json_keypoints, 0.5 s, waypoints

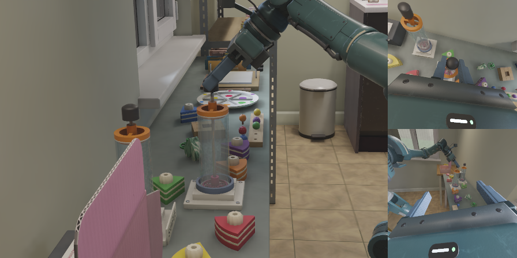R 468 -146 305, -7 99 -7, 95 9 30, 110. L 482 397 244, 68 18 -71, 25 -97 0, 28. Camera 115 1322 483, 38 -87 -32, -92 -39 -4
{"right": {"points": [477.0, -265.5, 313.1, 406.4, -152.0, 285.4, 530.0, -140.2, 324.0]}, "left": {"points": [400.6, 375.6, 329.8, 487.9, 373.6, 244.1, 475.7, 420.0, 243.9]}}

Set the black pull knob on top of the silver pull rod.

{"right": {"points": [477.0, -265.6, 313.1, 406.4, -152.1, 285.4, 529.9, -140.3, 324.1]}, "left": {"points": [400.4, 375.4, 319.0, 486.9, 376.2, 233.2, 476.3, 416.7, 233.1]}}
